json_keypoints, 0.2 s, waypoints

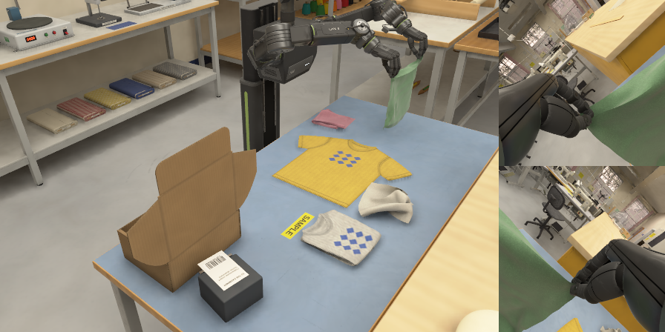R 603 -101 275, 30 4 -95, 94 14 30, 0, tips 12 32 105, 16 42 105, 4 41 105, -10 39 102, -23 40 92. L 603 129 276, 30 -3 -95, -95 7 -30, 0, tips 13 -38 102, 19 -43 105, 3 -36 104, -11 -38 102, -23 -40 92. Base. Camera 1201 -1581 882, -56 63 -55, 76 65 -4
{"right": {"points": [566.8, -105.8, 389.5, 593.3, -102.2, 272.1, 612.1, -99.5, 278.2], "thumb": [12.0, 31.9, 104.8], "index": [15.8, 42.0, 105.3], "middle": [4.2, 40.9, 105.2], "ring": [-10.4, 38.5, 102.4], "little": [-23.0, 39.9, 91.7]}, "left": {"points": [566.4, 132.2, 390.3, 593.3, 129.4, 273.0, 612.2, 127.9, 279.1], "thumb": [13.1, -37.7, 102.2], "index": [19.0, -42.7, 105.1], "middle": [2.9, -35.9, 104.2], "ring": [-11.0, -37.7, 101.7], "little": [-23.5, -40.2, 92.0]}, "base": [0.0, 0.0, 0.000]}

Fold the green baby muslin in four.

{"right": {"points": [566.3, -105.7, 390.3, 593.7, -102.3, 273.1, 612.5, -99.5, 279.3], "thumb": [14.8, 53.0, 96.3], "index": [15.9, 30.5, 100.3], "middle": [3.8, 36.4, 102.9], "ring": [-10.4, 38.7, 102.4], "little": [-23.2, 40.1, 91.7]}, "left": {"points": [565.8, 132.4, 391.3, 593.6, 129.6, 274.2, 612.6, 128.1, 280.4], "thumb": [14.1, -48.2, 97.6], "index": [17.3, -34.4, 101.5], "middle": [3.5, -33.4, 102.8], "ring": [-10.9, -38.4, 101.7], "little": [-23.5, -40.6, 92.0]}}
